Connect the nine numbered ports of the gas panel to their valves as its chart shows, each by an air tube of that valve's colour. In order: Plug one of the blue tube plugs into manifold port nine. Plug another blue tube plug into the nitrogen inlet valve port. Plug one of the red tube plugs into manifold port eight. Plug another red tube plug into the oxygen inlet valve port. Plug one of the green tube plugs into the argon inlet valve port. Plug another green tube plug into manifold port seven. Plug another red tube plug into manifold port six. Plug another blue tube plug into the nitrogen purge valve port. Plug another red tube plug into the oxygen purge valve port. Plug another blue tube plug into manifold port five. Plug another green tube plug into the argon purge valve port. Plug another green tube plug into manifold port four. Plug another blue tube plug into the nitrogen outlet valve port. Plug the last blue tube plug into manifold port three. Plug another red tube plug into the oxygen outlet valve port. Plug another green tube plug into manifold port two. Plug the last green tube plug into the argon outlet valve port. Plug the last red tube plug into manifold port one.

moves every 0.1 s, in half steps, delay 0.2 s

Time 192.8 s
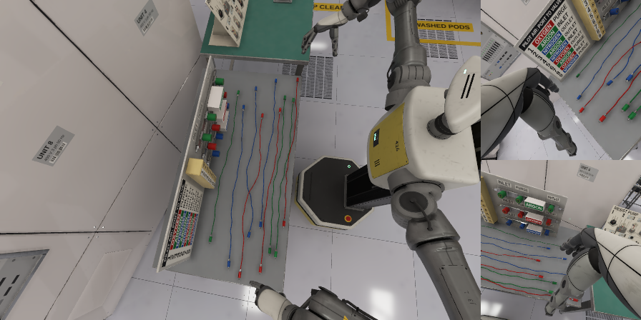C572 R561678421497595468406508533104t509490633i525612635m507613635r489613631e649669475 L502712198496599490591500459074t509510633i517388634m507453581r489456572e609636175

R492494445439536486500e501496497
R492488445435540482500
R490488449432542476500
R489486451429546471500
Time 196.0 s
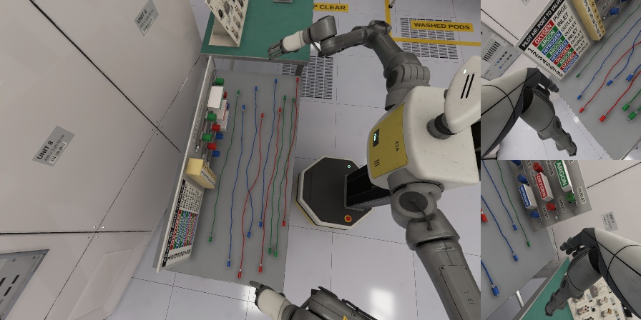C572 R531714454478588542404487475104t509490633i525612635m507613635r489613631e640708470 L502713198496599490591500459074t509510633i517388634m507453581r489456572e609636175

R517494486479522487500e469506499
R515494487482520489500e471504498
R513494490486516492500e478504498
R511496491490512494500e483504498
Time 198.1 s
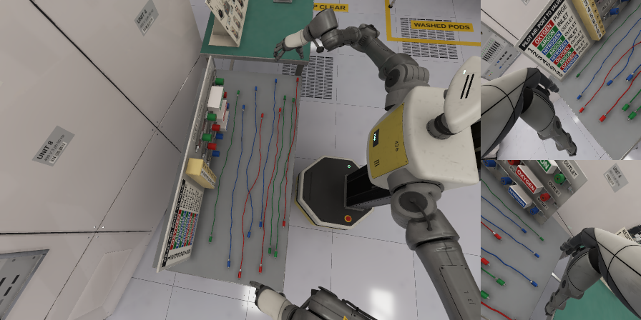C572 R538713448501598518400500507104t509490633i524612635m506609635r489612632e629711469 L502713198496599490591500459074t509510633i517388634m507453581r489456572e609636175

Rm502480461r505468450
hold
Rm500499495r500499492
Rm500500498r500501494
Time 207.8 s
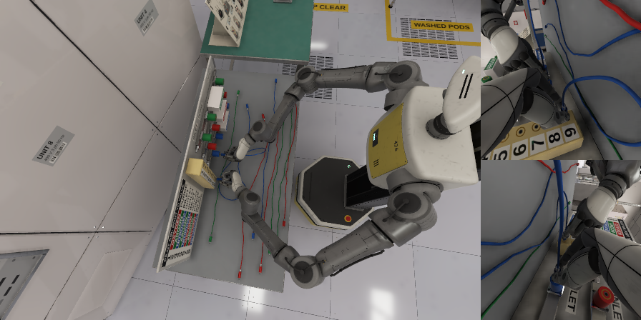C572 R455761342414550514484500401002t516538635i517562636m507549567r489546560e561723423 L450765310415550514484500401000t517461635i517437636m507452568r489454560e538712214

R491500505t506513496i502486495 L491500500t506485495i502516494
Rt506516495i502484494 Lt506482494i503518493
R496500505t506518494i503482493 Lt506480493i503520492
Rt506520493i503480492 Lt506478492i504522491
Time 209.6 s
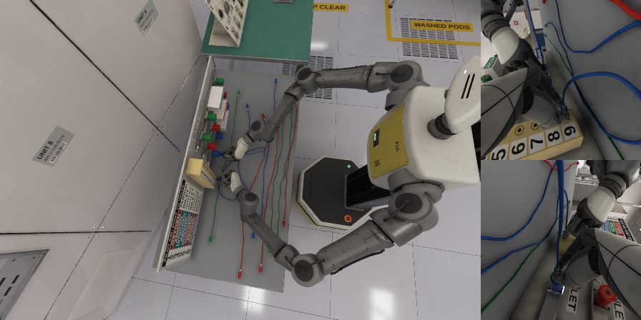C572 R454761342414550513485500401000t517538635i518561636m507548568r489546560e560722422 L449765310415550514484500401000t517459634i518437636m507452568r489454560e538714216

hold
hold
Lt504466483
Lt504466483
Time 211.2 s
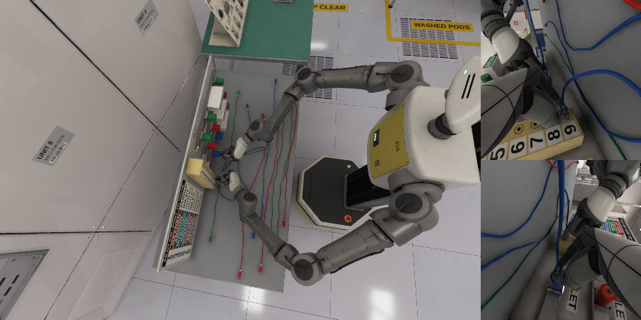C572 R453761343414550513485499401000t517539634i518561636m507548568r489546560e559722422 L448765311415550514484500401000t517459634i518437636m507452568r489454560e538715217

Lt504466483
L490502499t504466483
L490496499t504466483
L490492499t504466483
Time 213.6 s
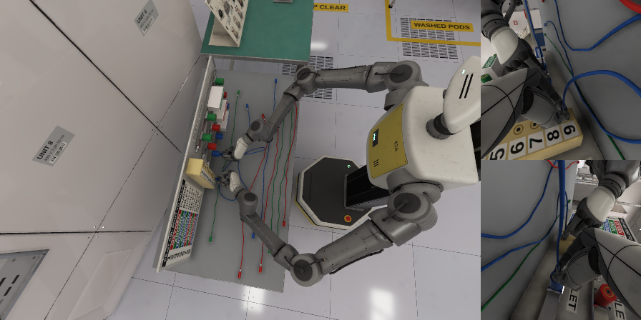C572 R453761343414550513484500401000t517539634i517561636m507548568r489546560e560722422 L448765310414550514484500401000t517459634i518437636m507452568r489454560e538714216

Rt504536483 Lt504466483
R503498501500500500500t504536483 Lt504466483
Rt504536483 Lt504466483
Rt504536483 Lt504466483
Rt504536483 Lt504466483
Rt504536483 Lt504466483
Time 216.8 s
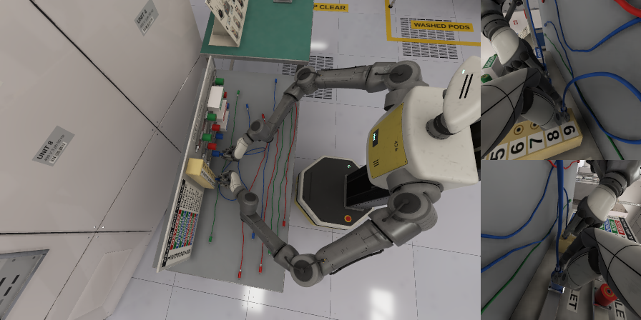C572 R453761343415550514484500401004t516537635i517564636m507548568r489546560e560723422 L448766310415550514484500401003t516462634i517434636m507452568r489454560e538714216

Ri499505499m500499505r500499507 Li499500500m500501508r500501507e561604514
Rt500500499i500501500m500497505r500499506 Li500501500r500501506e561604514
R503498501i500499500m500499504r500499505 Li500502500m500499504r500501505e561604514
Rm500499504 Lm500500502e561604514
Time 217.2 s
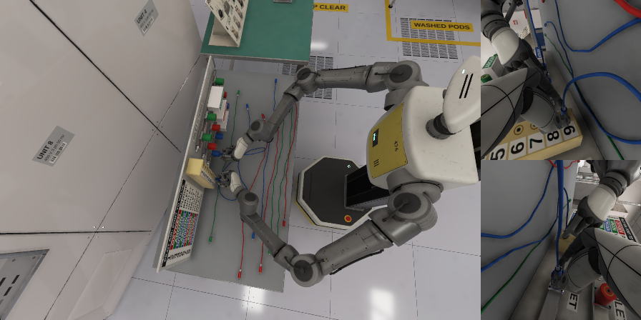C572 R453761343415550514484500401012t515531635i516571635m507547574r489544566e560723422 L448766310415550514484500401009t516467634i516430635m507453573r489456566e538714216

Lm500500502e559604515
R511490499i500499500m500501502r500500501 L509492500m500500502r500500501e560596510
R529476495 L524480498m499500502e573604500
R550464504498504501500 L537482472496490497500t500499500e580590483
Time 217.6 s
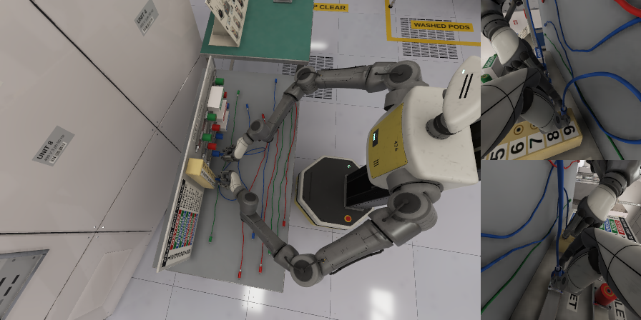C572 R453761343415550514484500401011t515531634i516571635m507545578r489543571e560723422 L448766310415550514484500401008t516467634i516432635m507453578r489457571e538714216

R569464525497512499500m499501501 L554476461497482495500m500500501e577566470
R576474554496520497500 L564470471500478496500e572554473
R574486575496526497500 L561478473503472496500e571558488
R568498585496528497500t500500501 L553488472503470496500e568560499
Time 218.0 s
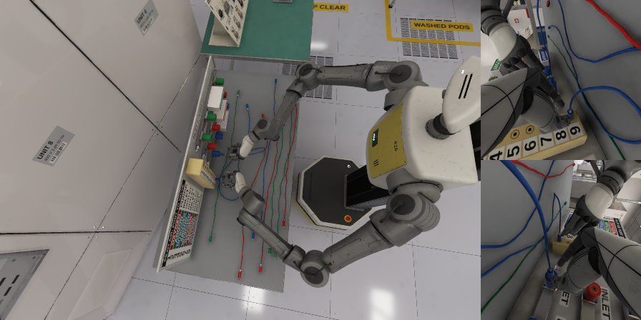C572 R463756345415550517480499402011t515531634i516570635m507546580r489543571e564722428 L456761308414550511488501401008t516467634i516432635m507453580r489457571e551730214

R566500589496530497500 L551492472502470495500e562556504
R566500589496532497500 L548492471502468495500e559552511
R565498587496532497500 L550492470503468496500e556548514
R566500589498532497500 L551492472503468496500e554546518
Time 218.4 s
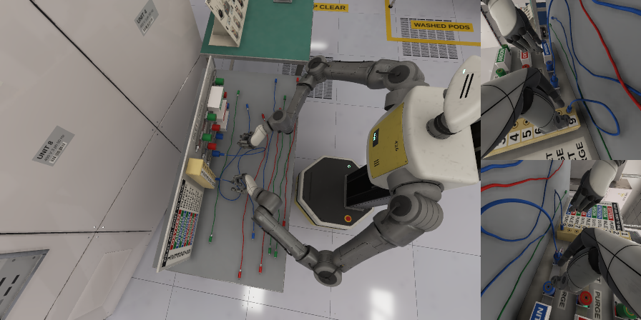C572 R478754362421553531462496408011t515531634i516570635m506547580r489543571e577726440 L467758300415553494508503400008t516467634i516432635m507453580r489457571e565742213

R566500589498532497500 L551494472503470496500e551542522
R566500589496532497500 L551494472502470495500e548538524
R566500589496530497500 L553494472502470495500e606600628
R566500589498530497500 L553494472503470496500
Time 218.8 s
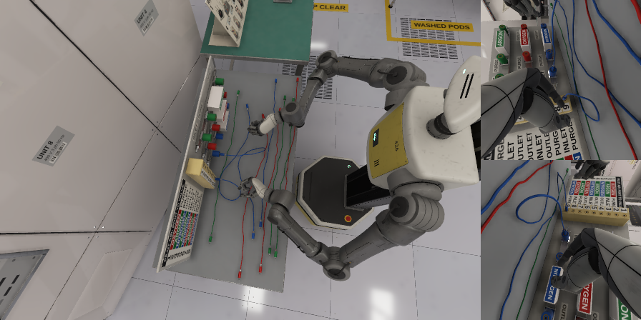C572 R490754378429556544445495417011t515531635i516570635m506547580r489543571e591728449 L476757293420555479528505404008t516467634i516432635m507453580r489457571e577751216

R503498501500500500500e499498498 L503498501500500500500e539554595
Re471498482 Le428430380
hold
hold
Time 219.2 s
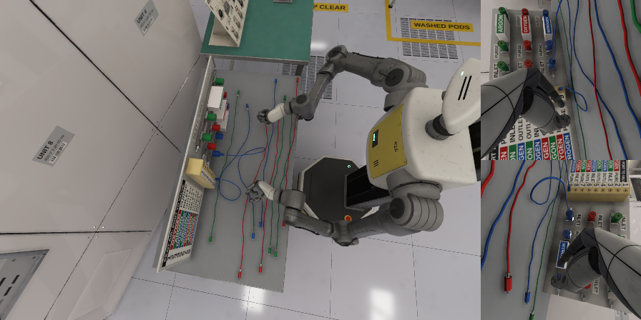C572 R502754394438558552432493427011t515531635i516570635m506547580r489543571e601728455 L485756289425559468543506410008t516467634i516432635m507453580r489457571e594769241

hold
hold
R501494502 L500492504
R499482498e499482498 L500482500e496482500
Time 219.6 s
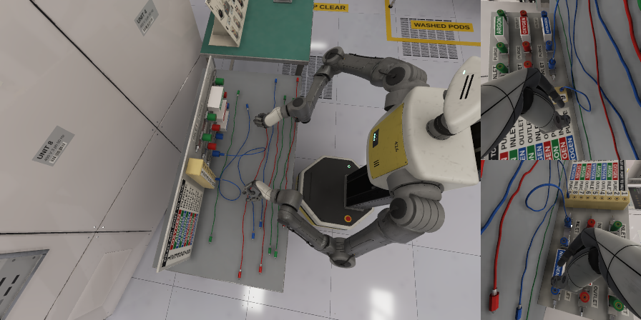C572 R498754390436557551434494425011t515531635i516570635m506547580r489543571e599728453 L482757288425558469542506409008t516467634i516432635m507453580r489457571e586759225

R499464498e499466498 L502466499e498464501
R502450499e497454499 L503450501e498454501
R504444500i500499500e497450502 L503442501e492454502
R503448501e497452502 L503446501e494456501
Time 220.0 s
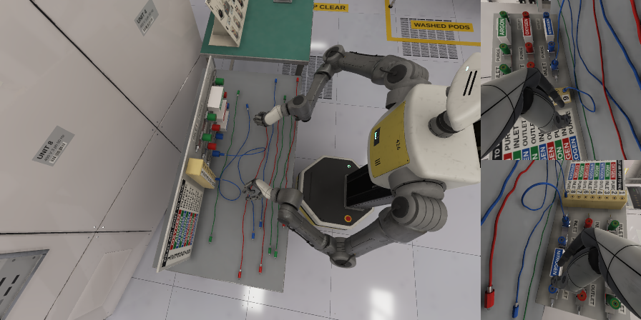C572 R498750390436558551434494425011t515531635i516570635m506547580r489543571e599724453 L482752289424558469541505409008t516467634i516432635m507453580r489457571e585756225

R500454500e497456499 L502456499e498458501
R500458500e499458498 L502460499e498458501
R502458499e499460498 L502458499e498458501
R502466499e501462497 L502466499e502458499
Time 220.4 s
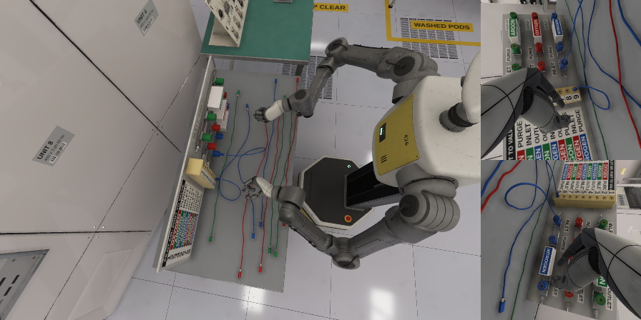C572 R499740390436558551434494425011t515531635i517570635m506547580r489543571e598714453 L482742289424558469541506409008t516467634i516432635m507453580r489457571e585746225

R502480499e503474496 L502480499e504468500
hold
hold
hold
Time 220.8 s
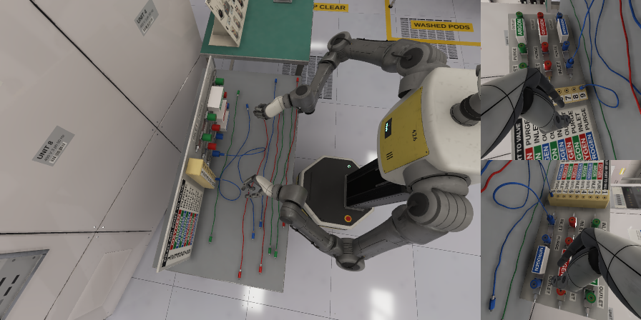C572 R498733390436558551434494425011t515531635i517570635m506547580r489543571e599706453 L482735289424558469541505409008t516467634i516432635m507453580r489457571e586738225

hold
hold
L504496503
L504496511502504503500
L505492525503512505500
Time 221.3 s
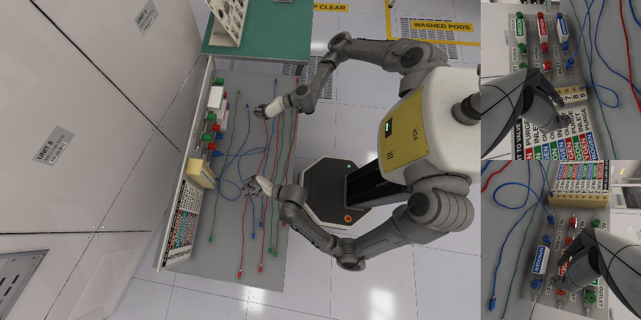C572 R498733390436558551434494425011t515531635i517570635m506547580r489543571e599706453 L482735289424558469541505409008t516467634i516432635m507453580r489457571e586738225

L509488541507518508500
L512482555510524513500
L519478567513530515500e499500498
L524472576518532520500e501500497
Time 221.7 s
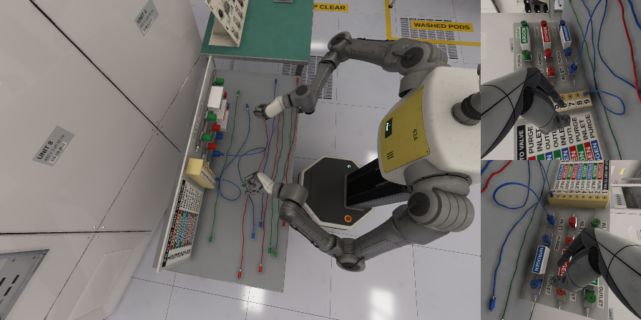C572 R498733390436558551434494425011t515531635i517570635m506547580r489543571e599706453 L483734294420556476534509406008t516467634i516432635m507453580r489457571e585738225

L530464582523534521500e501498497
L536454581530534525500e499496494
L538444573535530526500e498496492
L539438561540524526500e497496490
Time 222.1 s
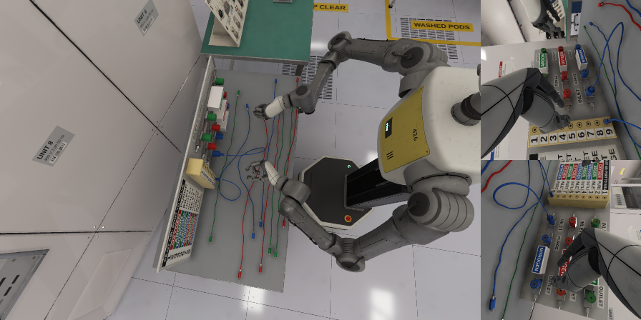C572 R498733390436558551434494425011t515531635i517570635m506547580r489543571e599706453 L487728311411546501511523403008t516467634i516432635m507453580r489457571e586738225

R502496499 L533434543544516526500e496494489
L527432519548506524500e498494488
L518428495551494522500e499494487
L511424466554482518500e503494489
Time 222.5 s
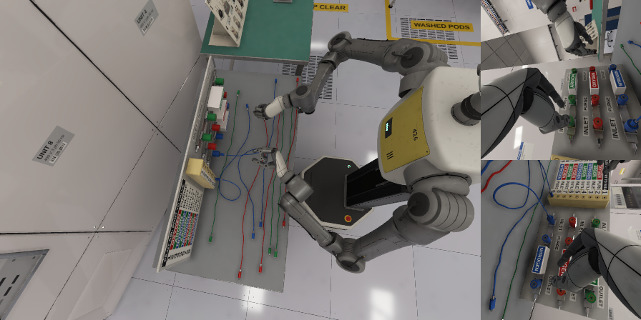C572 R499733390436558551434494425011t515531635i517570635m506547580r489543571e599706453 L495715325407525527488549413008t516467634i516432635m507453580r489457571e587738224

L503430436553468514500e508496489
L498444410549454505500e514500492
L490474389543444492500e519504496
L487512379534438479500e521506500
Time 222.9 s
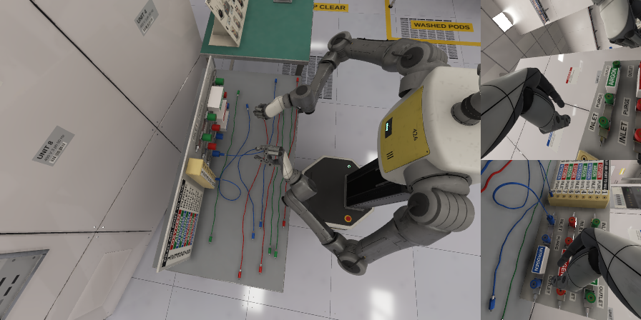C572 R498733390436558551434494425011t515531635i517570635m506547580r489543571e599706453 L497700322403506525487573432008t516467634i516432635m507453580r489457571e589738223

L490550375524436466500e524508502
L500582381515436453500e524508505
L514606394504440442500e523508508
L531622407496446436500e521508509
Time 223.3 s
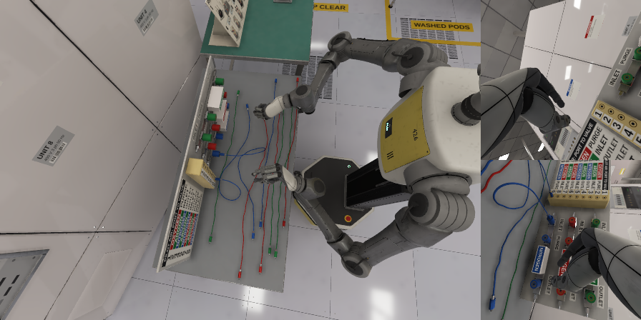C572 R499733390436558551434494425011t515531635i517570635m506547580r489543571e599706453 L494698297402513488517588456008t516467634i516432635m507453580r489457571e594738221

L548628423489454431500e520508507
L563624437485464428500e517508506
L574612447484472431500e515508506
L578596459482480435500e513506507
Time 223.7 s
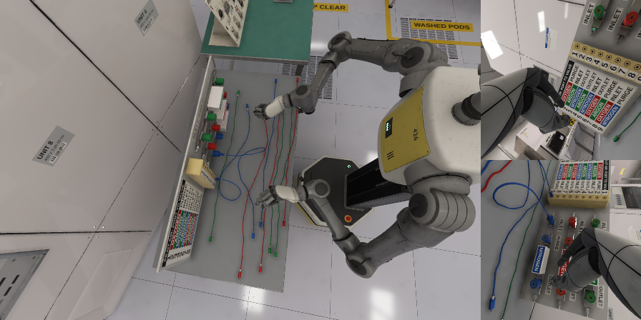C572 R499733390436558551434494425011t515531635i517570635m506547580r489543571e599706453 L500726272432554451570567475008t516467634i516432635m507453580r489457571e599739221

L575578470483486441500e508504507
L569562475485490449500e507504508
L558546481487492457500e504504507
L545530486490496469500e501502506
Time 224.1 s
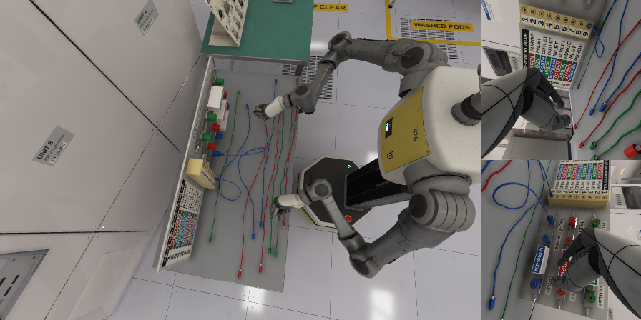C572 R498733390436558551434494425011t515531635i517570635m506547580r489543571e599706453 L517748263469570435595525482008t516467634i516432635m507453580r489457571e603740220

L528518493494498481500e499502503
L514508497
Ri501500500
hold
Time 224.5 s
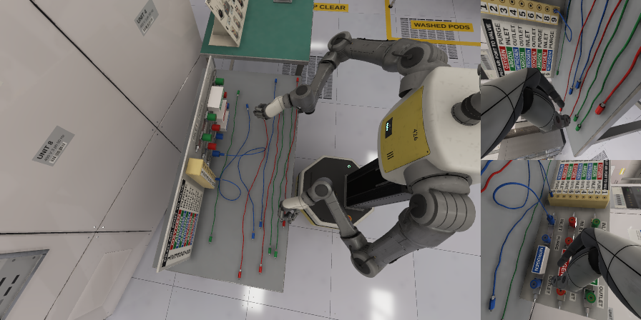C572 R498733390436558551434494425011t515531635i517570635m506547580r489543571e599706453 L527755259486569429599503484008t516467634i516432635m507453580r489457571e604740221

hold
R516504516500506500500i499500500 L502500499e504504507
R533510534497514499500 L502502499e512506514
R548514553496520497500 L503504501e516508516
R558518566498526497500 L503504501500500500500e515508515
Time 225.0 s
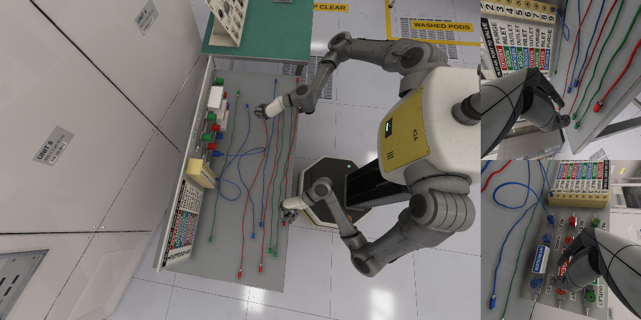C572 R499733391436558552434494425011t515531635i518570635m506547580r489543571e600707453 L527756259488569429599500484008t516467634i516432635m507453580r489457571e604741221

R563522572498528497500 L502506499e509506509
R562522573496528497500 L502506499
R562522573496528497500 L502506499
R562522573498530497500 L502506499
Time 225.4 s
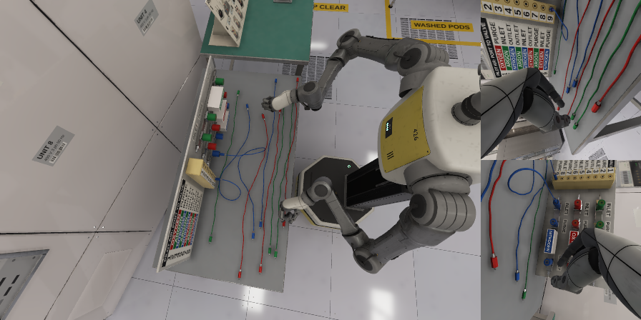C572 R509737403446560559423494437011t515531635i517570635m506547580r489543571e612707457 L527757259489569429599500484008t516467634i516432635m507453580r489457571e608742224

R563522572498530497500e558490513 L502506499
R563522572498530497500e556484514 L501506497
R562520573498528497500e555482513 L501506497
R561522571498528497500e552484512 L502506499
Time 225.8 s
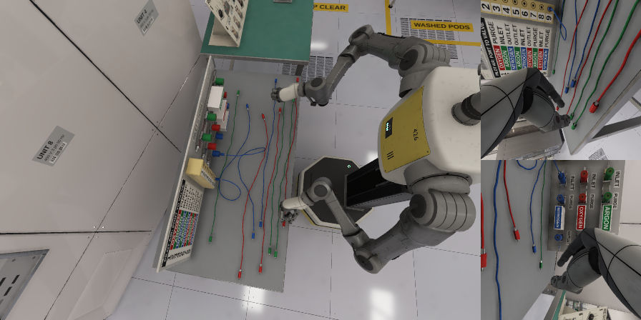C572 R523742419461563567411494454011t515531635i517570635m506547580r489543571e626706461 L528758259489569429599500484008t516467634i516432635m507453580r489457571e608742224

R561522571498528497500e552482510 L502506499
R562522573498530497500e550478511 L502506499
R562520573498530497500 L502506499
R562520573498528497500 L502508499
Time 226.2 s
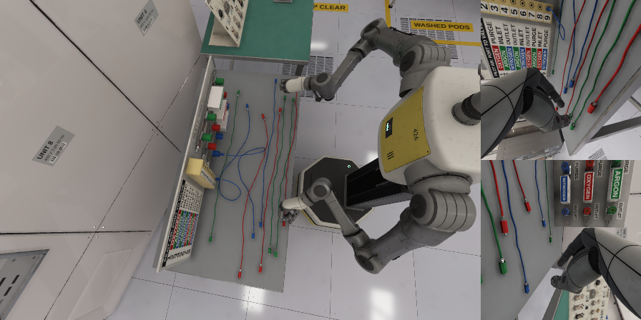C572 R536747435477566572404495473011t515531635i517570635m506547580r489543571e638701464 L527760259488569429599500484008t516467634i516432635m507453580r489457571e609742223

R562522573498528497500 L501508497
R561524571498528497500 L501506497
R553530562498528497500e529486502 L501504497502500499500
R541536548498524497500e517500497 L502504499
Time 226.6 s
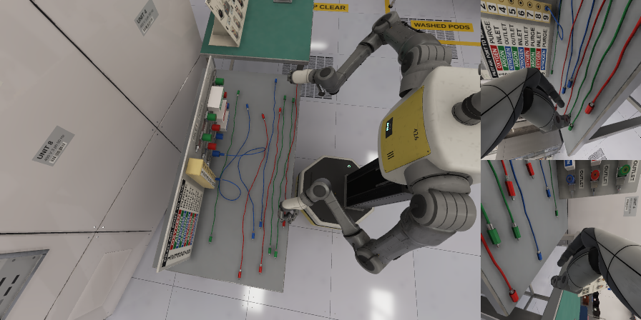C572 R552753453495568573400497496011t515531635i517570635m506547580r489543571e649696466 L527762259489569429599500484008t516467634i516432635m507453580r489457571e609742223

R522538527499518498500e504520491 L502504499
R508536507499514498500e495530487 L502504499
R501522497
hold
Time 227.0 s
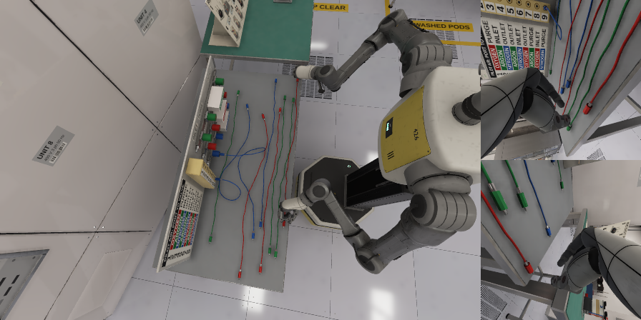C572 R561761464509570571401500513011t515531635i517570635m506547580r489543571e653695465 L528763259489570429599500484008t516467634i516432635m507453580r489457571e609742223

hold
hold
hold
hold
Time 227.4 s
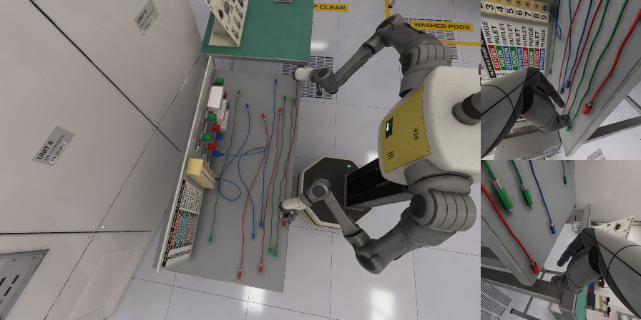C572 R561764464512570571401500516011t515531635i517570635m506547580r489543571e652698464 L528763259489570429599500484008t516467634i516432635m507453580r489457571e610742223

R501496497 L500500496
hold
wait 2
R501510497509500500500 L502512499491500500500
R500526496517500497500 L502526499483500503500
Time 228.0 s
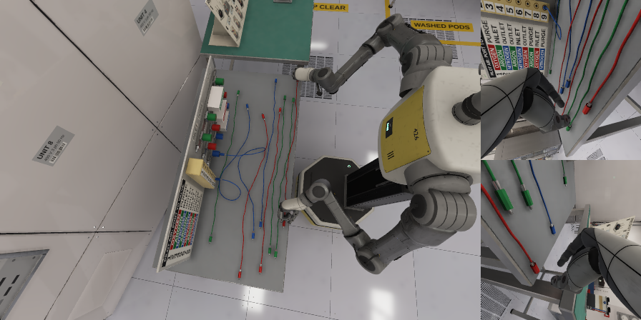C572 R561763464512570571401500516011t515531635i517570635m506547580r489543571e652698464 L527763259489570429599500484008t516467634i516432635m507453580r489457571e610742223

R499540494526498497500 L503542501475502505500
R501550493528498496500 L502550503473504506500
R501550493526498497500 L503552501475502505500
R502542495517498497500 L502544499483502503500
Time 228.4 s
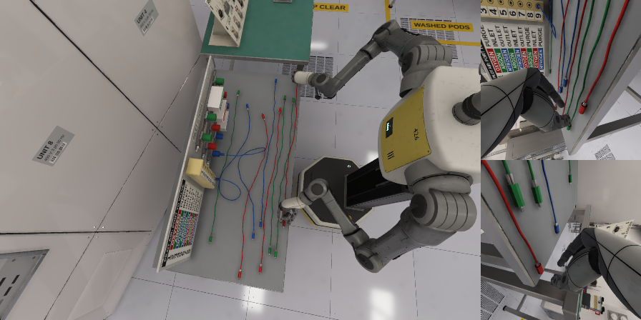C572 R561767464513564576401500516011t515531635i517570635m506547580r489543571e650704460 L527767259488564424599500484008t516467634i516432635m507453580r489457571e609742225

R503532496508500498500 L502534499
R502522499 L502524499e494500501
R502510499 L502512499500500500500
R502504499500500500500
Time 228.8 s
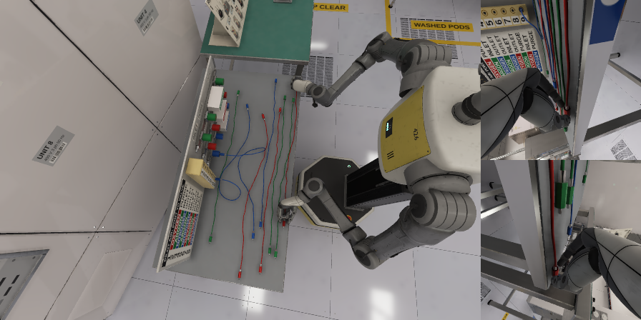C572 R561777463513550585401500515011t515531635i517570635m506547580r489543571e648713455 L527777259485550415598500482008t516467634i516432635m507453580r489457571e609743227

hold
L501504497
Rt500503499i500499500 Lt500499500i500501500
Rt501506500i500496500 Lt501496500i501504500
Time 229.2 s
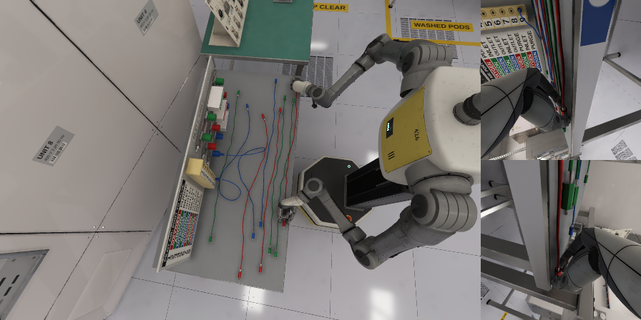C572 R561778463513549586401500515011t515531635i516570635m506547580r489543571e647714454 L527778259485550415598500482008t516467634i516433635m507453580r489457571e608743227

hold
R502504499t501507500i501495500 Lt501495500i501505500
Rt502509499i501493500 Lt501495500i501506500
Rt502510499i501493500 Lt501494500i501507500
Rt502510499i501491499 Lt501493499i501508499
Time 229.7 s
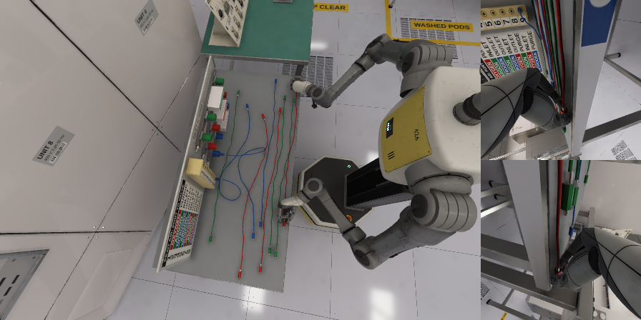C572 R560778463513549586401500515009t515533636i516568636m506547580r489543571e647714454 L527778259484550415598500482005t516465635i517434636m507453580r489457571e608743227

Rt502510499i502490499 Lt501492499i501510498
Rt502511499i502490499 Lt501493498
Rt502514496i502488496m500500499r500500499 Lt502485495i503517494m500500498r500500498
Rt503522492i504480492m501500497r500500497 Lt503477491i505525490m500500496r500500497
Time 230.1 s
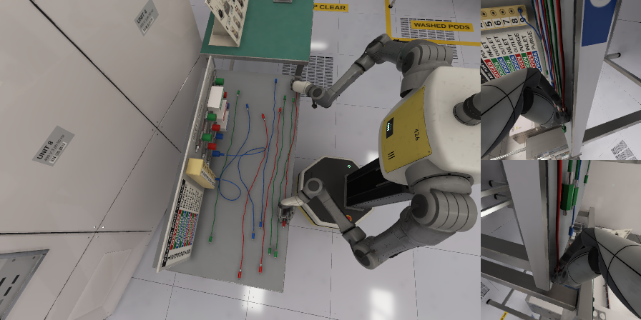C572 R560778463513549586401500515003t516536636i517563637m506547580r489543571e647714454 L527778259484550415598500482002t516463635i517437637m507453580r489457571e608743227

Rt504529488i505474488m501500496 Lt503475490i505527488r500500497
R502502499t503528489r500500497 L503502498t503475490m500500497r500500497
R502482499t503526489m500500497r500500497e500486512 L502486499t503475490m500500497r500500497
R499456494498498501500t503526489i505475489m500500497r500500497e502476520 L500468500502502499500t503476490m500500497r500500497
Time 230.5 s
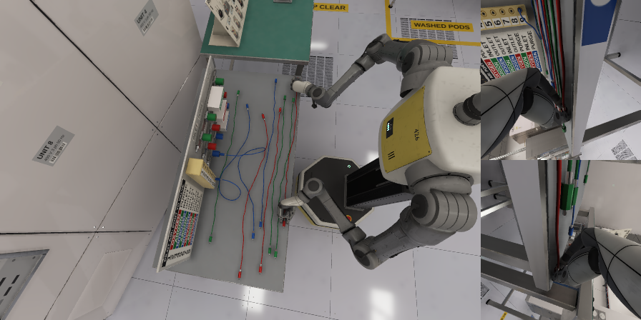C572 R560778463513549586401500515000t516539635i517562636m507547577r489543568e647714454 L527778259485550415598500482000t517461635i517438637m507453576r489457568e608743227

R482434469498488501500t502523491i504478491m500500497r500500497e495474519 L491450508502510499500t502479492i504523490m500500497r500499497
R469430444500478500500t502516495i503485495m500500497r500501497e485482515 L479446516500520500500t501486495i502516494m500500497r500499497
R455434429500472500500t501514496i502487496m500500497r500501497e475490509 L472458523500526500500t501488497i502514496m500500497r500499497
R450442423500470500500t502516495i503484494m500500497r500501497e468498504 L469470527500528500500t501487496m500500497r500499497
